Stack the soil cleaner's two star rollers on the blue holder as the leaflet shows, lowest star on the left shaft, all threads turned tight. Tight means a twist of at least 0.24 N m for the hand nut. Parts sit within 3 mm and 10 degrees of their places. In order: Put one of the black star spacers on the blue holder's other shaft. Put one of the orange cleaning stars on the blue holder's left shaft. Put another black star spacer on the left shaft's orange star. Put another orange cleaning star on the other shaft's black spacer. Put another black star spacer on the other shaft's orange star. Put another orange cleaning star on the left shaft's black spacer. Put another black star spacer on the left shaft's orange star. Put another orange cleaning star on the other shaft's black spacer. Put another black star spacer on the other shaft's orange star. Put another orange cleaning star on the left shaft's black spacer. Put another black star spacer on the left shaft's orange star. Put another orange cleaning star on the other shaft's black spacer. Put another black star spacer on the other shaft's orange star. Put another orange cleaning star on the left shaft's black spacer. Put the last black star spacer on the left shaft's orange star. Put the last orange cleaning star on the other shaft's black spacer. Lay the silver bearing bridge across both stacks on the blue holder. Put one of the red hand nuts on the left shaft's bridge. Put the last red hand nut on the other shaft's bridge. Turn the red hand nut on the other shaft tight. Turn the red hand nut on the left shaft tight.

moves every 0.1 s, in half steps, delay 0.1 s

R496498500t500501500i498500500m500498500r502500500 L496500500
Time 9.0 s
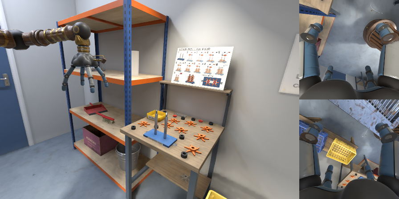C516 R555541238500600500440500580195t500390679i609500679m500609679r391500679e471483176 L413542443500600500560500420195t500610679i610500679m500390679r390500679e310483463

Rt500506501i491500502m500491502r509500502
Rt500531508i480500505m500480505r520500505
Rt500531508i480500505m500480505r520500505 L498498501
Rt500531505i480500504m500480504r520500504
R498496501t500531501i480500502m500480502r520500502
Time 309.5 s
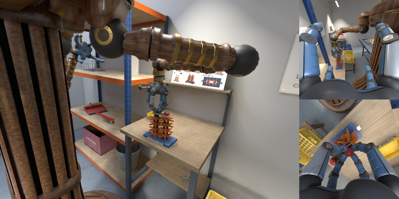C516 R514579458500600500568500574025t500478677i523500678m500523678r478500677e577503376 L398490503573496431447432449195t500610679i610500679m500390679r390500679e331580498

R497494499500520500500
hold
hold
R497494499500522500500
R497494499500546500500e498512501
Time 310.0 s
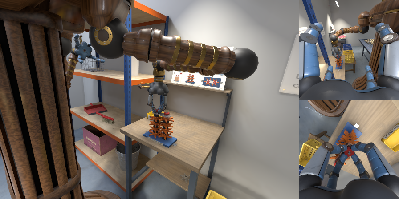C516 R514579458500600500576500565025t500478678i523499678m500523678r478501677e577504376 L398490503572496431447432449195t500610679i610500679m500390679r390500679e331580498

R497494499502554499500
R497494499502552499500i471501481m500469480r528499482
R497494499500532500500
Ri470503481m498469480r527498483e502496504
hold
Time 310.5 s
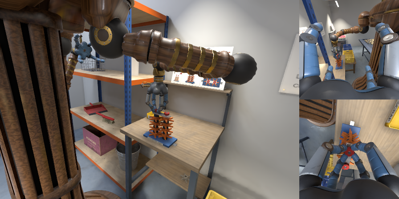C516 R514579458500600500595500532025t500478678i524498678m502523678r479502677e576508375 L398490503573496431447432449195t500610679i610500679m500390679r390500679e331580497

hold
R497494499500530500500
R497494499500554500500i470504481m497469480r527497483
R497494499502540499500
Ri469506481m495469480r526495483
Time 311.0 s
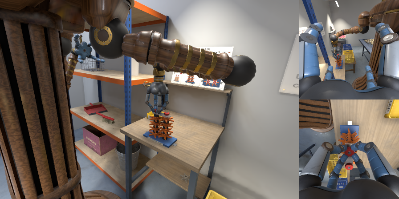C516 R514579458501600500600499507026t500478678i524498678m503523678r479502677e576510375 L398490503573496431447432449195t500610679i610500679m500390679r390500679e331580498

R498494501500504500500
hold
R498494501500506500500
R498494501500522500500i469507481m494469480r526494484e501502502
R498494501500534500500
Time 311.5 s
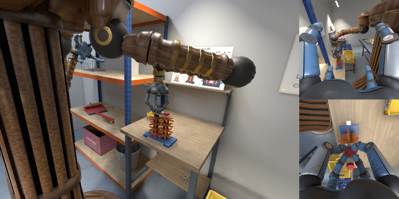C516 R514579458500600500600500500026t500478678i524498678m503523678r479502677e576511375 L398490503572496431447432449195t500610679i610500679m500390679r390500679e331580498

R498494501500526500500i469508480m493469480r526493483
hold
hold
R498494501502504499500t500516491i476507486m496476486r520496488
Rt500505497i491503496m498491496r507498496
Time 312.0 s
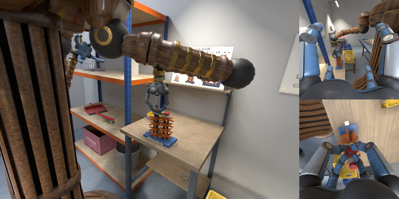C516 R514579458500600500599500489026t500478678i524498678m503523678r479502677e575512375 L398490503572496431447432449195t500610679i610500679m500390679r390500679e331580498

Rt500499500i501500500m500501500r499500500
Rt500499500i501500500
Rt500499500i501500500m500501500r499499500
R499498498t500498499i502500499m500501499r499499499
Rt500494499i506501499m499505499r495498499
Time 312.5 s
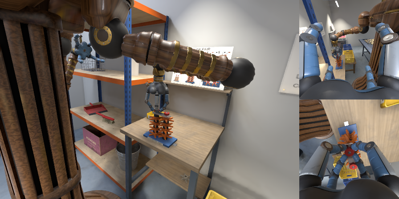C516 R514578458501600500599499488032t500475678i526497679m503526679r475503678e575512375 L398490503573496431447432449195t500610679i610500679m500390679r390500679e331580498

Rt500488500i511502500m498512499r487497500
Rt500484501i515502501m497516500r481497501
Rt500482501i518501501m498518501r481499501
Rt500482501i518501500m499518501r482500501
Rt500483501i518501500m499518501r483500501
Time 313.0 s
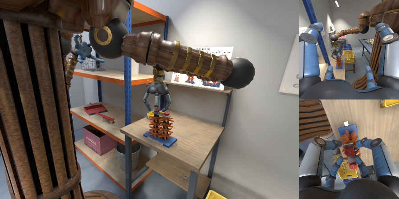C516 R514578458501600500599499488077t500451679i547500679m501548679r452500678e575512375 L398490503573496431447432449195t500610679i610500679m500390679r390500679e331580498

hold
Rt500495500i507500500
hold
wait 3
R499494498
R499474498
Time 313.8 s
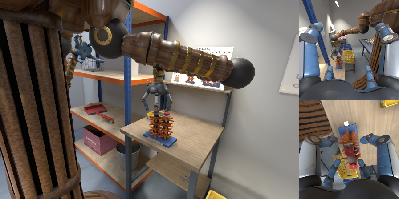C516 R514578458501600500599499488099t500440679i560500679m500559679r441500679e576512375 L398490503572496431447432449195t500610679i610500679m500390679r390500679e331580498

R503450496
R514432484e507454488
R528424471
R545428456
R560440446
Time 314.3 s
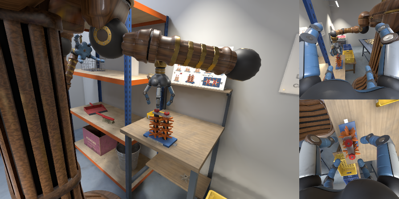C516 R518562455501600501599499488099t500440679i560500679m500560679r441500679e577501367 L398490504572495431447432449195t500610679i610500679m500390679r390500679e331580498

R563448442
R558452447e490466420
R546460457e490446438
R532472471e491438455
R517484485e497458475
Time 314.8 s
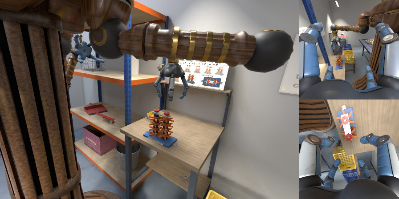C516 R533549441500600501599500488100t500440679i560500679m500560679r441500679e575490346 L398490503573496431447433449195t500610679i610500679m500390679r390500679e331580498

R504494494
hold
hold
hold
hold
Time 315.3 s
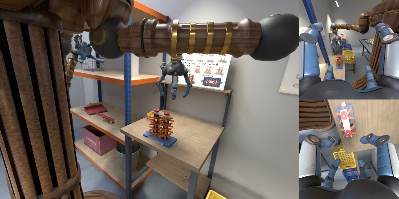C516 R535548440500600500599500488100t500440679i560500679m500560679r441500679e574488345 L398490503572496431447432449195t500610679i610500679m500390679r390500679e331580498

hold
hold
R499500498
hold
hold
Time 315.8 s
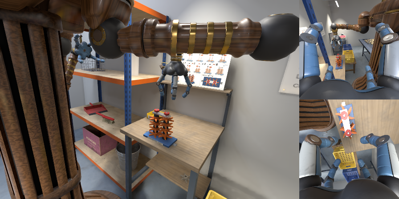C516 R534548440500600500599500488100t500440679i560500679m500560679r441500679e574488345 L398490503572496431447432449195t500610679i610500679m500390679r390500679e331580498

hold
hold
hold
hold
hold
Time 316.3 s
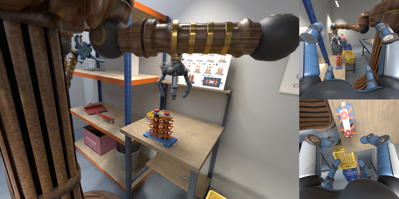C516 R535548440500600500599500488100t500440679i560500679m500560679r441500679e574488345 L398490503572496431447432449195t500610679i610500679m500390679r390500679e331580498

done
